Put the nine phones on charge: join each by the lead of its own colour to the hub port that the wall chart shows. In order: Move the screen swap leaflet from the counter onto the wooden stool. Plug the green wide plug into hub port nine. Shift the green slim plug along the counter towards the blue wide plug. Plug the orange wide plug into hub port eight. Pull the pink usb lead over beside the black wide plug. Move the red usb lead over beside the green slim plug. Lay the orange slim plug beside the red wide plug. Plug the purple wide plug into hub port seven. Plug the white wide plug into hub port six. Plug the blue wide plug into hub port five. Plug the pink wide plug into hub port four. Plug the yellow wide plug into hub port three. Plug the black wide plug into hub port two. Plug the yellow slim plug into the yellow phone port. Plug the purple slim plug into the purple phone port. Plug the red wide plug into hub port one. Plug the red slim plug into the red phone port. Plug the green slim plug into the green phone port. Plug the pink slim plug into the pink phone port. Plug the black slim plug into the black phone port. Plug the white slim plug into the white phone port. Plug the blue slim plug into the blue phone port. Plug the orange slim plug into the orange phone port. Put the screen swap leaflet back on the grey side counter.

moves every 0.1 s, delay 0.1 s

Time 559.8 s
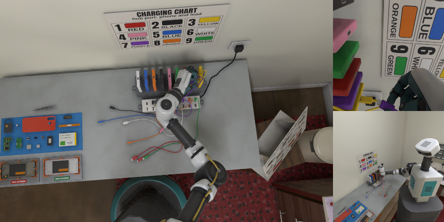C580 R533763333583551523489474596001t518535606i518557608m507545563r490543556l478542550e538744228

R496517516484499499500
R495513511488499500500
R496507505494499500500t502511495i502491495
R498503501t501507497i501494497
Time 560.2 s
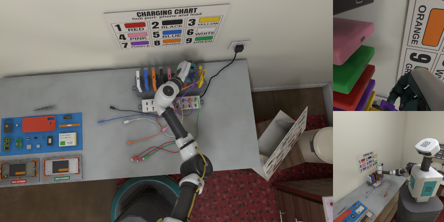C580 R533769339583554513488495599001t518535606i519557607m507545563r490543556l478542550e526747234

Rt501506498i501495498
hold
hold
hold
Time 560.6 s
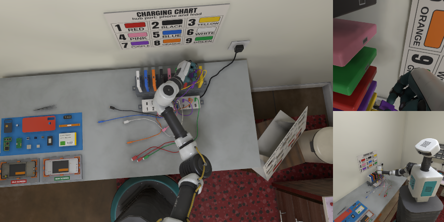C580 R533769339583554513488495599001t518535606i519558608m507545563r490543556l478542550e525747234

hold
R499499499
hold
hold
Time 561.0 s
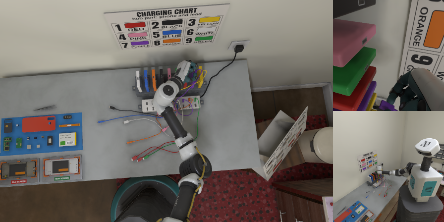C580 R533769339583554513488495599001t518535607i519558608m507545563r490543556l478542550e525747234

hold
R499502499499500495500
R498504498499500489500
R497505498499500487500
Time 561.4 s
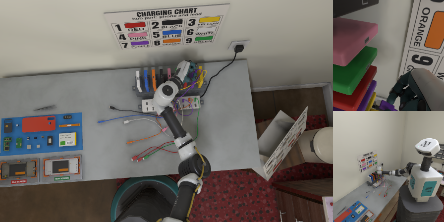C580 R533769339586550513488496599001t518535607i519558608m507545563r490543556l478542550e524747235

R497504498499500488500
R498504499499500493500
R499505499
hold
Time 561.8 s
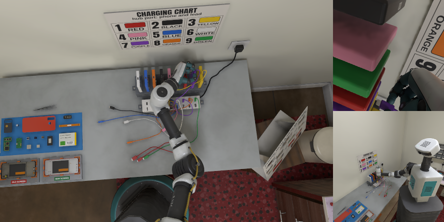C580 R532770339592538512487500599001t518535607i519558608m507545563r490543556l478542550e518750234

R500501499
hold
hold
hold
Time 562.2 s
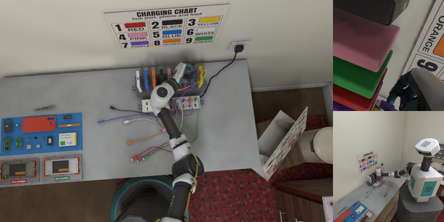C580 R533771338592539512487500599001t518535607i519558608m507545563r490543556l478542550e518751234

hold
Rt500507496i501493496l500500501
R499501500t501510495i502491495
hold
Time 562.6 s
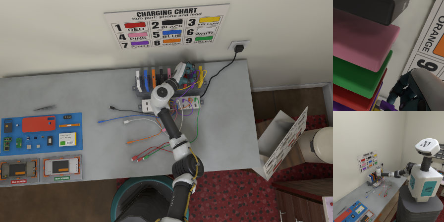C580 R533771339592539512487500599001t517535606i519557608m507545563r490543556l478542551e518751234

R499502499t501510495i501490495
hold
R500502499
R500502500
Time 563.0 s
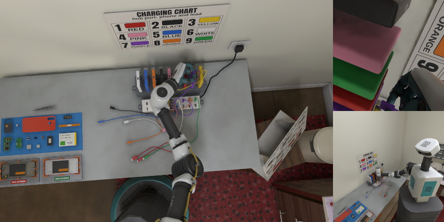C580 R532771339591539512487500599001t517535606i518557608m507545563r490543556l478542551e517751234

R499503499501500499500
R498504498502499496500
R498506497502498493500t502511494i502490494l501500500
R499506497502498494500t503513493i503488493
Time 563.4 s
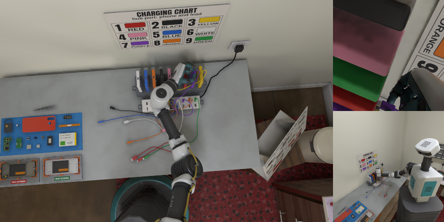C580 R532772339593535513486498599001t516535606i518557608m507545563r490543556l478542551e517751234

R500507497501498496500t503515491i503486491
R501507497500498498500t504517490i503484490
R500508497499499498500t504518489i501482489
R500507497t505520487i503481487
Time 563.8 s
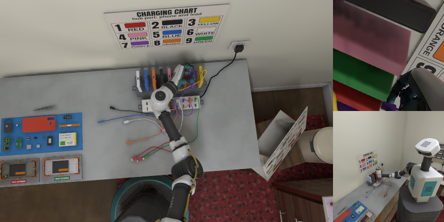C580 R532772338594530517483497599000t515536606i519557607m507545563r490543556l478542551e517752232

hold
hold
Ri504481488
hold
